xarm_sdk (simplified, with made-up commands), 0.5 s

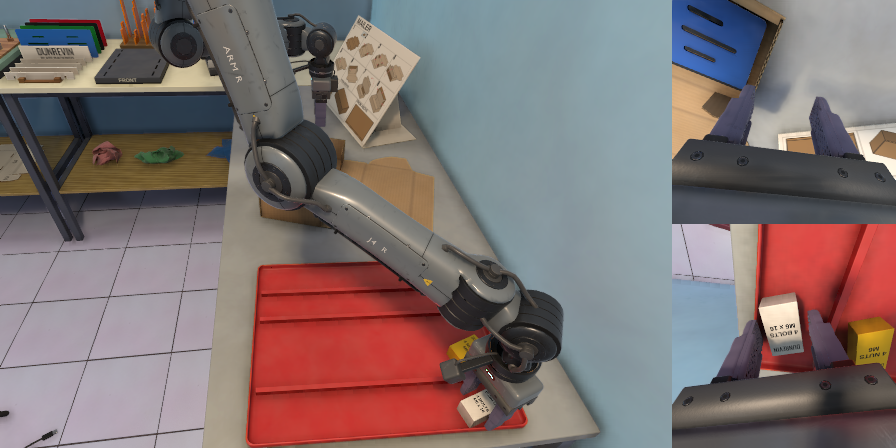R 383 -541 30, 0 0 -100, -18 98 0, 50. L 297 287 113, 0 0 -100, 17 99 0, 60. Base. Camera 57 -770 657, 21 72 -66, 97 -24 5
right.set_servo_cartesian([382.7, -541.3, 29.9, 180.0, -0.3, -169.4])
right.set_gripper_position(454)
left.set_servo_cartesian([297.3, 287.2, 113.0, 179.8, 0.0, 170.1])
left.set_gripper_position(545)
base.move(0.0, 0.0, 0.0)

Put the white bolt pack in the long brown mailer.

right.set_servo_cartesian([382.7, -541.4, 30.3, 180.0, -0.3, -169.4])
right.set_gripper_position(399)
left.set_servo_cartesian([297.4, 287.0, 113.1, 179.8, 0.0, 170.1])
base.move(-0.2, -0.1, 0.0)
